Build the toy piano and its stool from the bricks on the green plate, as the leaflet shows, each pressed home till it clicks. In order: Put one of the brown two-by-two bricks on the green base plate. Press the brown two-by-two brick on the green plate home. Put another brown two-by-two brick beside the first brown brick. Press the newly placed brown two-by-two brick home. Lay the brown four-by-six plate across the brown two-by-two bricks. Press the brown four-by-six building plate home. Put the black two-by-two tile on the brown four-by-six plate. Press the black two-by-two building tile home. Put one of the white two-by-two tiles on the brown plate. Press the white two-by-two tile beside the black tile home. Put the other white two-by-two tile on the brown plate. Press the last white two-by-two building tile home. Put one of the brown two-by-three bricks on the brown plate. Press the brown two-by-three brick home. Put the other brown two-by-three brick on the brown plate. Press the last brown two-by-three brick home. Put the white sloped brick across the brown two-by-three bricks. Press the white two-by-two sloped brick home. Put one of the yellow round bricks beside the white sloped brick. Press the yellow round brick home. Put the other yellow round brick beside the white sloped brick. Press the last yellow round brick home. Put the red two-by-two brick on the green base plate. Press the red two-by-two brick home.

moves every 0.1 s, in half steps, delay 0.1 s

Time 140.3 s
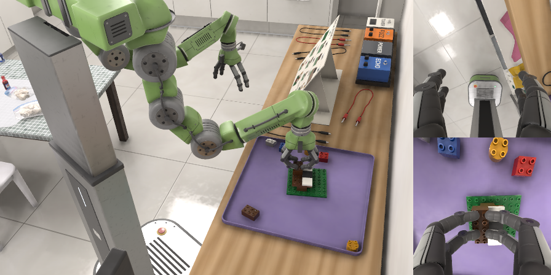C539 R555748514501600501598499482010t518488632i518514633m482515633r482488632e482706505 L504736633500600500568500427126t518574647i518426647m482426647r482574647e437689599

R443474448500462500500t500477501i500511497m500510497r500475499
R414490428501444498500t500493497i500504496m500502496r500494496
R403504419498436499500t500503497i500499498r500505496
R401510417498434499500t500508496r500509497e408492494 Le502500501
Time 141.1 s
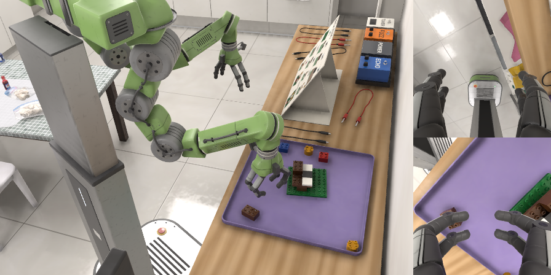C539 R524747487501600501584499555040t518472631i518528631m482529631r482471631e451704503 L504736633500600500568500427126t518574647i518426647m482426647r482574647e437690599

R443520452499462502500
R468520473497478501500
R485514488497490501500
hold
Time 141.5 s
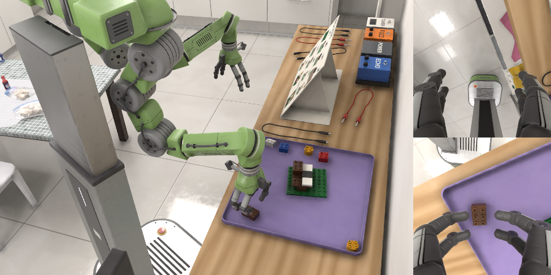C539 R512751476501600501564499577040t518472630i518528631m482529631r482472631e444703508 L504736633500600500568500427126t518574647i518426647m482426647r482574647e437690599

hold
hold
hold
R499508497e501512498 Le504510501
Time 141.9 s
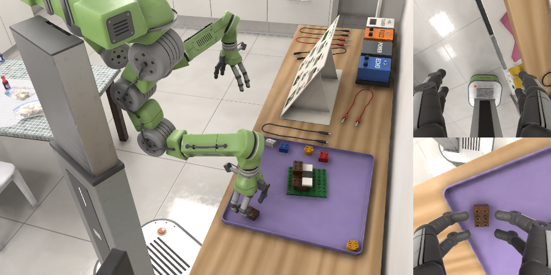C539 R512752476500600500563500578040t518472630i518528631m482529631r482472631e443703508 L504736633500600500568500427126t518574647i518426647m482426647r482574647e437690599

R499518497
R499528497
R499532497t500503500i500497500m500497500r500503500
R496530499t500508500i500491500m500491500r500508500
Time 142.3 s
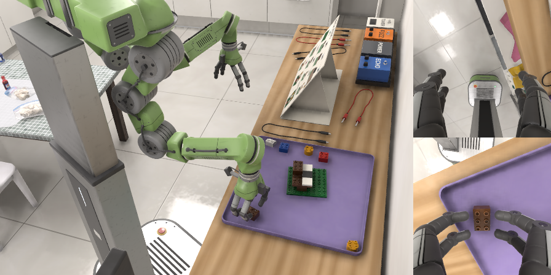C539 R512757475500600500563500578040t518472630i518528631m482529631r482472631e444706508 L504736633500600500568500427126t518574647i518426647m482426647r482574647e437691599

R496522499t500509500i500491500m500490500r500509500
R498512499t500501499i500497498m500497498r500503499
Rt500501499i500495497m500496497r500504498
hold
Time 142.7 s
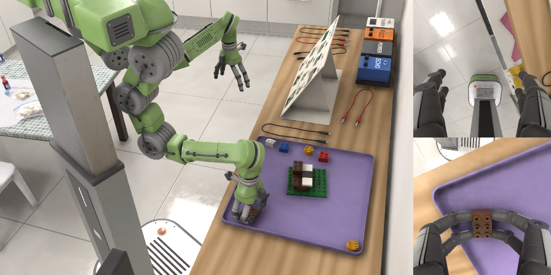C539 R512760475500600500563500578029t518477630i518523630m482523631r482478630e443707508 L504736633500600500568500427126t518574647i518426647m482426647r482574647e437691599

Rt500503499m500495498r500504498
hold
Rm500496499r500504499
R498498499
R498494499
R500488500500502500500
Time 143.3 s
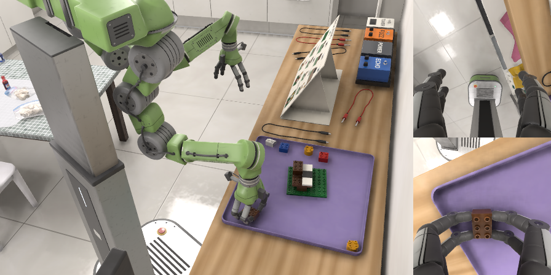C539 R512761475500600500563500578028t518478630i518522629m482522630r482478630e443707508 L504736633500600500568500427126t518574647i518426647m482426647r482574647e437691599

R512478509498512499500
R528470522500524500500
R556466539500544500500
R578468554500562500500
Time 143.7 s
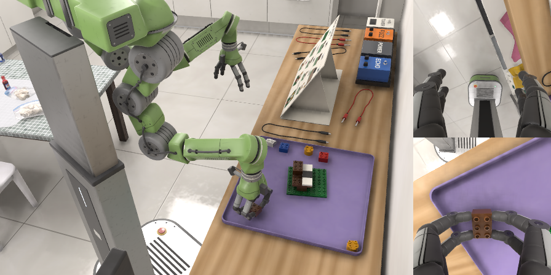C539 R515756477500600500570500572028t518478630i518522629m482522630r482478630e445706507 L504736633500600500568500427126t518574647i518426647m482426647r482574647e437691599

R590468561501570498500
R593468564503574499500
R591470563503574499500
R585474558501568498500
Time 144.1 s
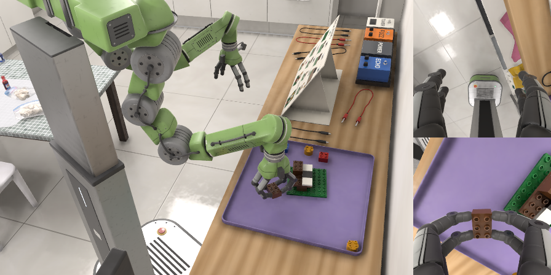C539 R534750490500600499596501529028t518478630i518522629m482522630r482478630e461707501 L504736633500600500568500427126t518574647i518426647m482426647r482574647e437691599

R567486548501556498500
R548500536501542498500
R527514519501524498500
R510522508501510498500
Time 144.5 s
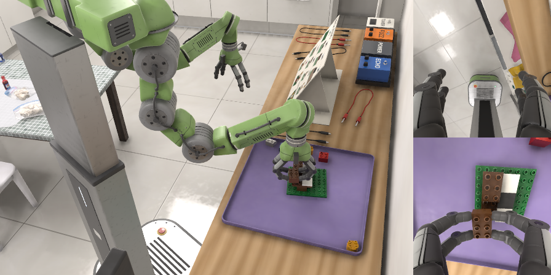C539 R550747501499600499599501486028t518478630i518522629m482522630r482478630e476707502 L504736633500600500568500427126t518574647i518426647m482426647r482574647e437691599

R501514503503504499500
hold
R496498499501500498500
hold
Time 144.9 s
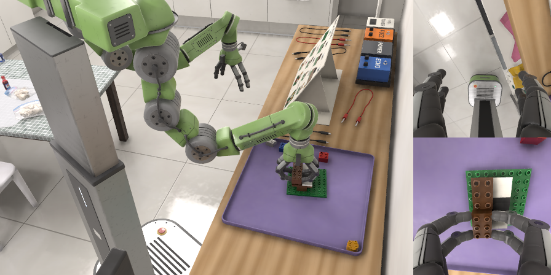C539 R551750502499600500598501481028t518478630i518522629m482522630r482478630e477708502 L504736633500600500568500427126t518574647i518426647m482426647r482574647e437691599

hold
hold
R499500502
hold
R499500502
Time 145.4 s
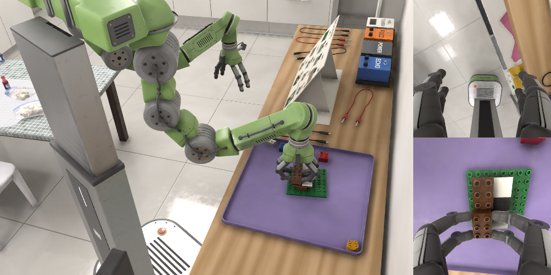C539 R551751502500600500598500481028t518478630i518522629m482522630r482478630e477708502 L504736633500600500568500427126t518574647i518426647m482426647r482574647e437691599

R499502502
hold
R499500502
hold
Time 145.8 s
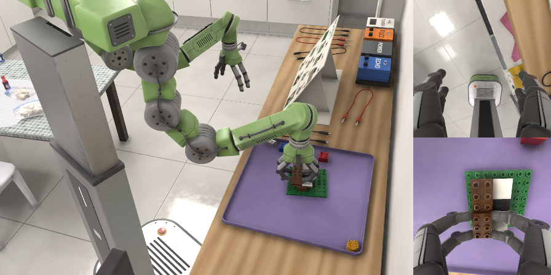C539 R552751502500600500598500481028t518478630i518522629m482522630r482478630e477708502 L504736633500600500568500427126t518574647i518426647m482426647r482574647e437691599

R497500501
R497502501
hold
R498500499
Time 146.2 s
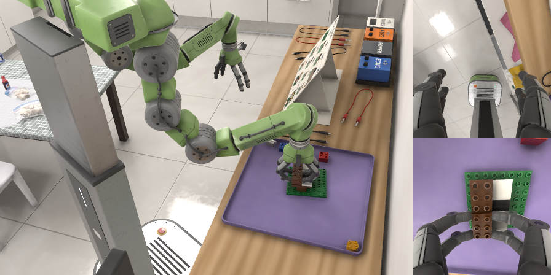C539 R552752503500600500598500481028t518478630i518522629m482522630r482478630e477708502 L504736633500600500568500427126t518574647i518426647m482426647r482574647e437691599

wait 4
Rt500501499i500498500m500498500r500503499
R497498501t500501500i500499500m500499500r500501500
Rt500499500i500501500m500501500r500499500
R498496499t500498500i500502500m500502500r500498500
R498486499t500497500i500502500m500503500r500497500
R497476501t500497500i500503500m500503500r500497500
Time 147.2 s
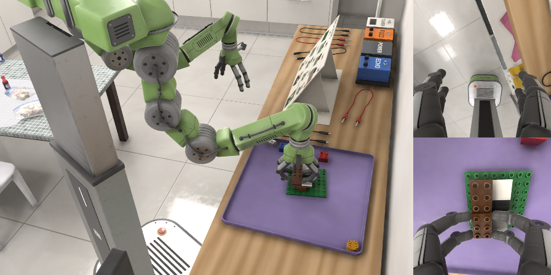C539 R552752502500600500598500481030t518477630i518523630m482523630r482477630e477708502 L504736633500600500568500427126t518574647i518426647m482426647r482574647e437691599

R497474501t500497500
R497476501t500504501i500498501m500497501r500502501
Rt500511501i500491501m500491501r500509501
R498496499t500513500i500489500m500488500r500512500
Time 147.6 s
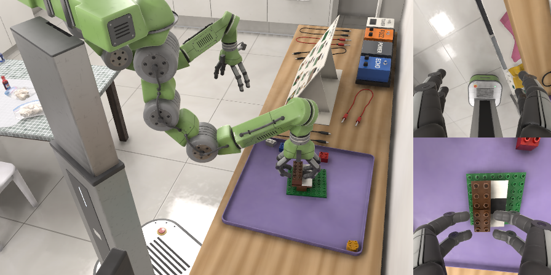C539 R552747503500600500598500481035t518474630i518525630m482525630r482474630e478707502 L504736633500600500568500427126t518574647i518426647m482426647r482574647e437691599

Rt500507500m500492500r500509500
R498500499t500498499i500498498m500497498r500502498
Rt500495500i500498500m500498500r500502500
R497500501t500501500i500497500m500497500r500503500
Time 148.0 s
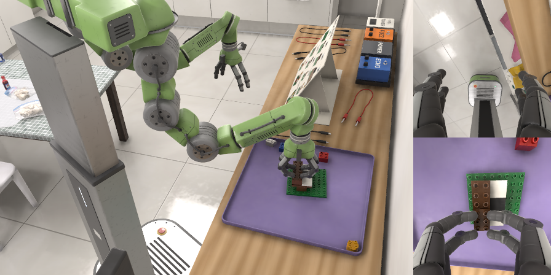C539 R552747503500600500598500481014t518485630i518515630m482515630r482485630e478707502 L504736633500600500568500427126t518574647i518426647m482426647r482574647e437691599

R497500501i500496501
R497502501t500505500
R498508499t500501499i500499499m500498499r500502499
R498514499t500503499i500496498m500495498r500505498
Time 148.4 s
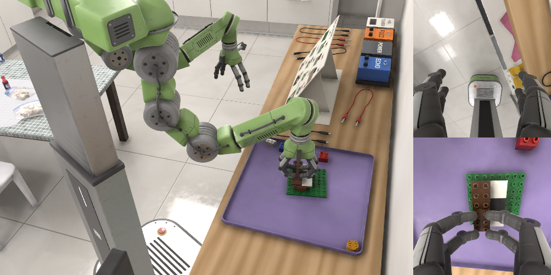C539 R552747503500600500598500481011t518486630i518513630m482513630r482487630e478707502 L504736633500600500568500427126t518574647i518426647m482426647r482574647e437691599

R498518499t500499500i500499500m500499500r500501500
R496524499t500501500i500497499m500498499r500502499
R496530499t500502500i500495499m500496499r500504499
R496532499
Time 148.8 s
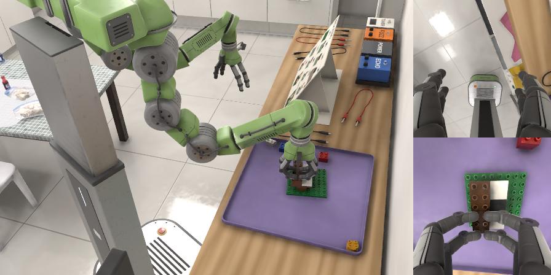C539 R553749503501600500598499481007t518487628i518510628m482510628r482490628e478707502 L504736633500600500568500427126t518574647i518426647m482426647r482574647e437691599

R494532498
Ri500498501
R492532499t500500503
hold
hold
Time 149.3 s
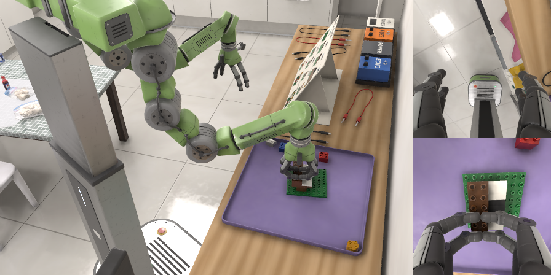C539 R553750503502600500598498481000t518491626i518506626m482507626r482494626e479708502 L503736633500600500568500427126t518574647i518426647m482426647r482574647e437691599

R494516498i500501503m500500503r500499503
R496498500499498504500t500498504i500502503m500501503r500498503
R498476516499484502500t500494503i500506503m500505503r500494503
R499458536500466500500t500488503i500514503m500513503r500487503
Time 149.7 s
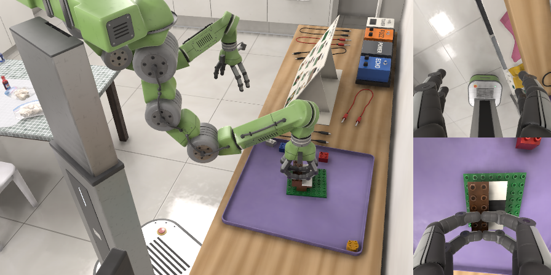C539 R553749503500600500599500483000t518490628i518507628m482508628r482492628e479708502 L504736633500600500568500427126t518574647i518426647m482426647r482574647e437691599

R495462562500444500500t500485503i500518502m500517502r500483502
R491482584500426500500t500488501m500515501r500485501
R492496593500418500500
R495498595500416500500m500504500r500496500
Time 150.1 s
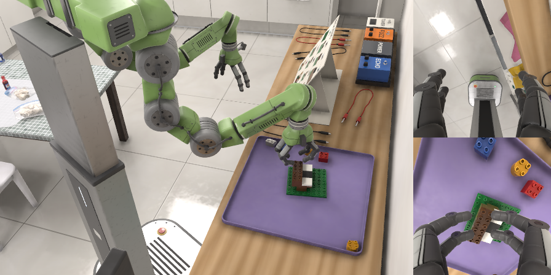C539 R553743518500600499596500529032t518475631i518524630m482524630r482476630e480705506 L504736633500600500568500427126t518574647i518426647m482426647r482574647e437691599

R497500595502416501500t500499500
R496502593502416501500i500501500
R495508586500422500500
R494516577501430498500
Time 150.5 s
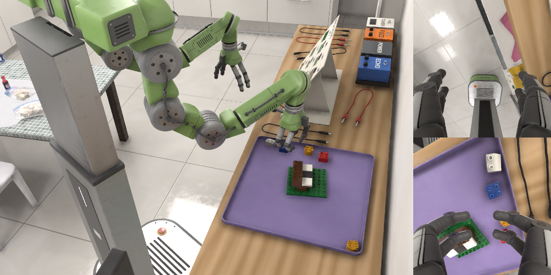C539 R552744538500600499560501580036t518474631i518526630m482526630r482474630e482703512 L504736633500600500568500427126t518574647i518426647m482426647r482574647e437691599

R495526552502454501500
R497528525502480501500
R498518506503494499500
hold
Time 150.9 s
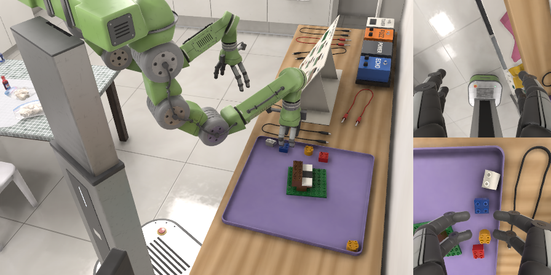C539 R552750548500600499534501594036t518474631i518526630m482526630r482474630e484703516 L504736633500600500568500427126t518574647i518426647m482426647r482574647e437691599

hold
hold
hold
R498508499
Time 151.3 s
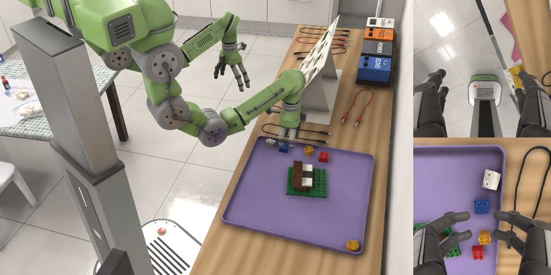C539 R552750548500600500534500594036t518474631i518526630m482526630r482474630e483703516 L504736633500600500568500427126t518574647i518426647m482426647r482574647e437691599

R496520499
R496528499498502499500
R498530499
R498526499
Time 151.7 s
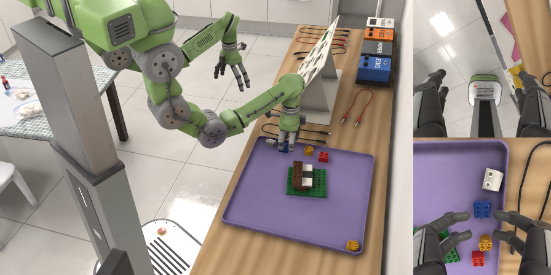C539 R552755548500600499535500594036t518474631i518526630m482526630r482474630e483704515 L504736633500600500568500427126t518574647i518426647m482426647r482574647e437691599

R498520499
R498510499
R496504499
hold
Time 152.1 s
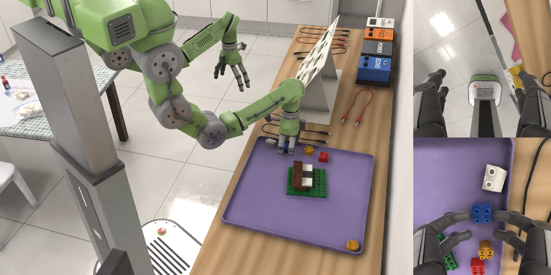C539 R552759548500600499535500594036t518474631i518526630m482526630r482474630e482705515 L504736633500600500568500427126t518574647i518426647m482426647r482574647e437691599

Rt500503500i500497500m500497500r500502500
Rt500506500i500492500m500492500r500508500
Ri500495500m500495500r500510500
Ri500495500m500495500r500505500
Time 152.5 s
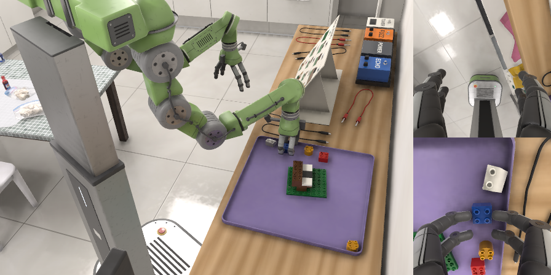C539 R552759548500600500535500594029t518477631i518522631m482522630r482478630e482706515 L504736633500600500568500427126t518574647i518426647m482426647r482574647e437691599

Rt500497500i500501500m500495500r500504500
Rt500500499i500496498m500497499r500501499
Rt500501498i500495497m500497498r500502498
Rt500504499i500493498m500497499r500503499
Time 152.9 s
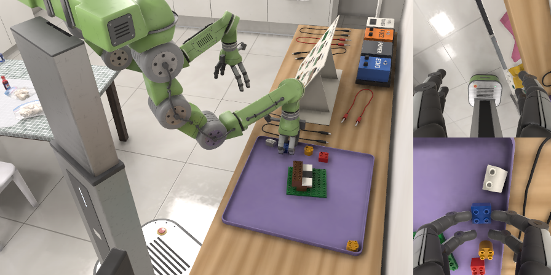C539 R552759548500600500535500594028t518477631i518521630m482517630r482483630e482705515 L504736633500600500568500427126t518574647i518426647m482426647r482574647e437691599

Rm500497499r500503499
hold
hold
R498492499
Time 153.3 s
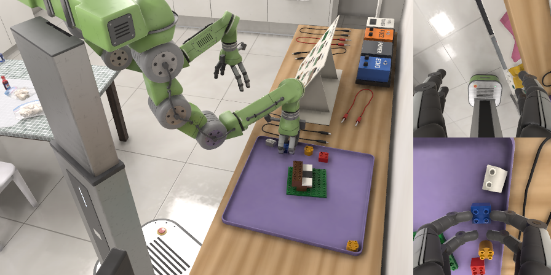C539 R552759548500600499535500594026t518478631i518520630m482514629r482486629e482705515 L504736633500600500568500427126t518574647i518426647m482426647r482574647e437691599

R503488499
R512490496t500505498i500494498m500498500r500502500
R524494492
R529498492
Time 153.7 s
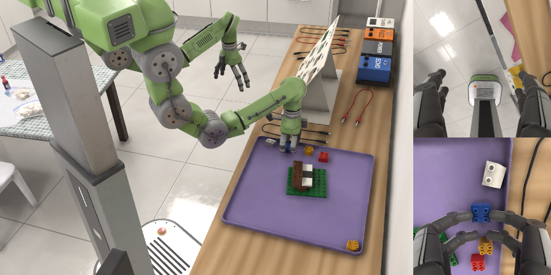C539 R554757547500600499535500594025t518478631i518519631m482513629r482487629e483705515 L504736633500600500568500427126t518574647i518426647m482426647r482574647e437691599

R528500494
R517504496
R503508497500500500500t500503499i500495498
R498504499t500501500i500498500
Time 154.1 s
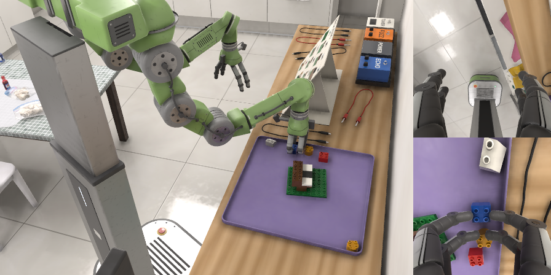C539 R559758546500600500535500594025t518478631i518519631m482512629r482488629e488703516 L504736633500600500568500427126t518574647i518426647m482426647r482574647e437691599

Rt500499500i500501500m500501500r500499500
Ri500502500m500502500r500498500
Rt500497500i500503500m500503500r500497500
Rt500497500i500503500m500503500r500497500
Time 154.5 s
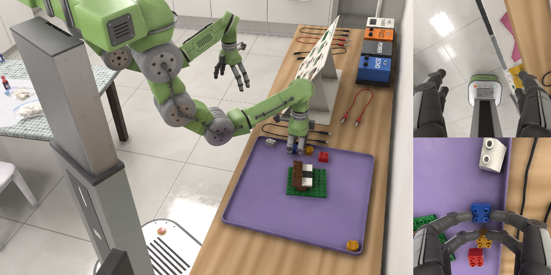C539 R559759546500600500535500594027t518477630i518521630m482513629r482487629e488703516 L504736633500600500568500427126t518574647i518426647m482426647r482574647e437691599

Rt500494501i500506500m500508500r500492500
Rt500495500m500510501r500490501
Rt500499500i500503500m500509501r500491501
Rm500506502r500494502
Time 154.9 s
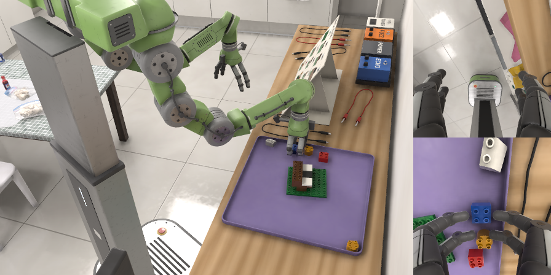C539 R559759546500600500535500594038t518472631i518526631m482521629r482479629e488703516 L504736633500600500568500427126t518574647i518426647m482426647r482574647e437691599

Rt500502500
Rm500502501r500498501
hold
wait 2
R497482501
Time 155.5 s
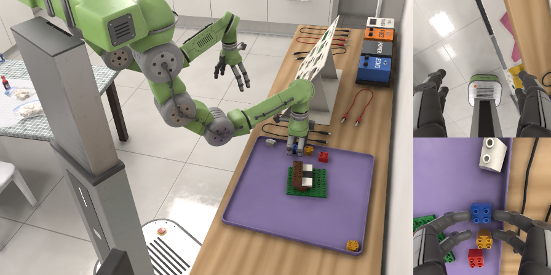C539 R559759546500600500535500594036t518474631i518526631m482526631r482474631e488703516 L504736633500600500568500427126t518574647i518426647m482426647r482574647e437691599

R493466502500494500500t500498500i500502500m500502500r500498500
R476462506500468504500
R459468512501442509500
R449478517500426511500
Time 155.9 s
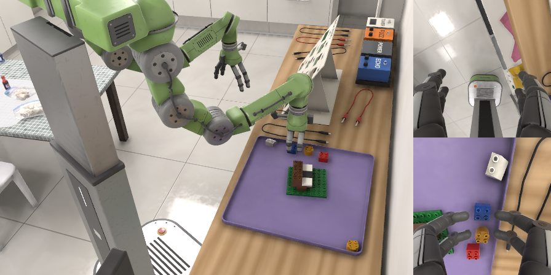C539 R556753547498600500519501598039t518472631i518528631m482527631r482473631e488702516 L504736633500600500568500427126t518574647i518426647m482426647r482574647e437691599

R444486517500420511500
R443490519498418512500
R443490519496416511500e482476508 Le502500501
R443492519494418510500
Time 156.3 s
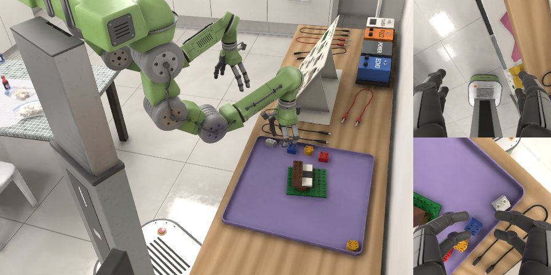C539 R544750551491600496461501592040t518472631i518528631m482528631r482472631e483701517 L504736633500600500568500427126t518574647i518426647m482426647r482574647e437691599

R446496518492422510500
R458504514495440509500
R473512509496462505500
R486510503497482501500
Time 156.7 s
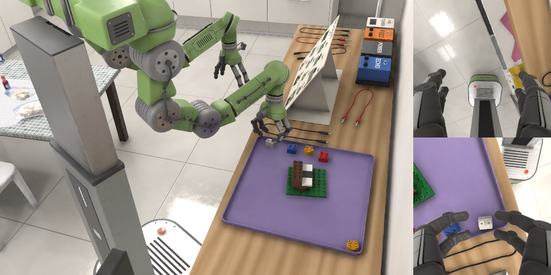C539 R535750554490599486421500561040t518472631i518528631m482528631r482472631e478697518 L504736633500600500568500427126t518574647i518426647m482426647r482574647e437691599

hold
hold
hold
hold
R498508499502500501500
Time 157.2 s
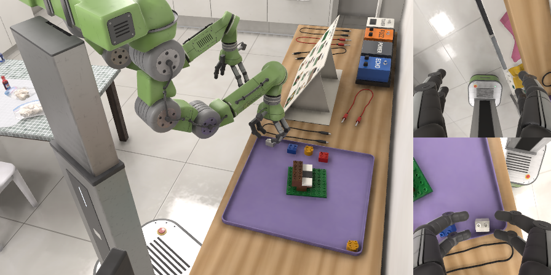C539 R534751554490598485418501557040t518472631i518528631m482528631r482472631e477697518 L504736633500600500568500427126t518574647i518426647m482426647r482574647e437691599

R500518500502498501500
R500528500
R498532499500498500500t500504500i500497500m500497500r500503500
R498528499t500510500i500492500m500491500r500509500
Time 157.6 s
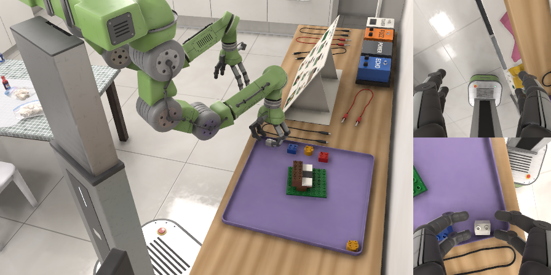C539 R534756554490598485418500557040t518472631i518528631m482528631r482472631e478699518 L504736633500600500568500427126t518574647i518426647m482426647r482574647e437691599

R498520499t500507500i500494500m500494500r500506500
R498510499t500502499i500497499m500497499r500503499
Rt500501498i500496497m500496497r500504497
hold
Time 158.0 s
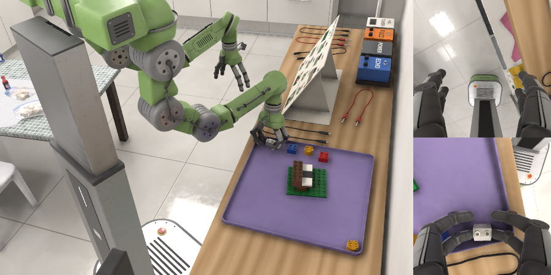C539 R534760554490598486417500556027t518479630i518522630m482523630r482477630e477700518 L504736633500600500568500427126t518574647i518426647m482426647r482574647e437691599

Rt500503499i500496498m500495498r500505498
Ri500497500r500505499
hold
hold
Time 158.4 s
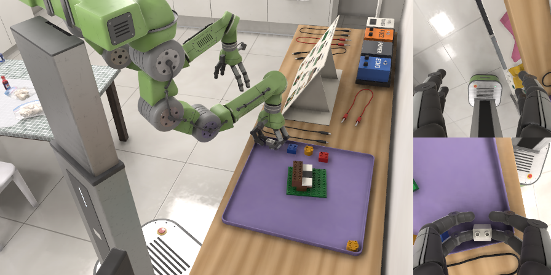C539 R534760554490598486417500556021t518481629i518518628m482522630r482478630e477700518 L504736633500600500568500427126t518574647i518426647m482426647r482574647e437691599

Rr500505498
hold
Rm500495498
hold
R498494499
R498486499
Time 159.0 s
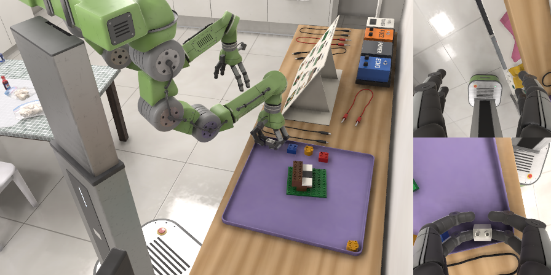C539 R534760554490598486417500556019t518482629i518517628m482522630r482478630e477700518 L504736633500600500568500427126t518574647i518426647m482426647r482574647e437691599

R501470492500506500500
R503456480500514500500
R513452449500536500500
R524456417500560500500
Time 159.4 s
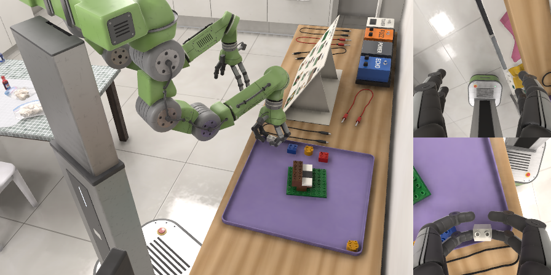C539 R535753551489599487422500563019t518482629i518517628m482522630r482478630e477699517 L504736633500600500568500427126t518574647i518426647m482426647r482574647e437691599

R529462398500574500500
R532464390500580500500
R532466390499582502500
R531468392497582501500
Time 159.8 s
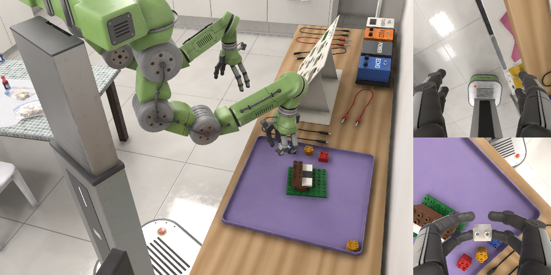C539 R542744529484599496468499595019t518482629i518517628m482522630r482478630e478696510 L504736633500600500568500427126t518574647i518426647m482426647r482574647e437691599

R526480405497570501500
R520494426497554501500
R511510455498534499500
R504522478498516499500
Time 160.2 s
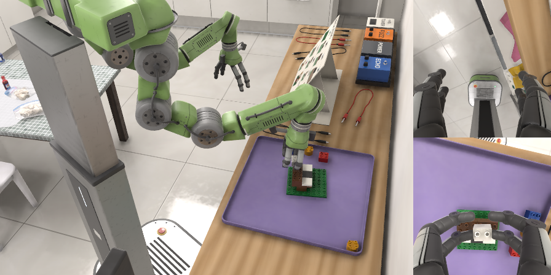C539 R547742511482598503515499599019t518482629i518517628m482522630r482478630e482695504 L504736633500600500568500427126t518574647i518426647m482426647r482574647e437691599

R500518494
R498506499
hold
hold
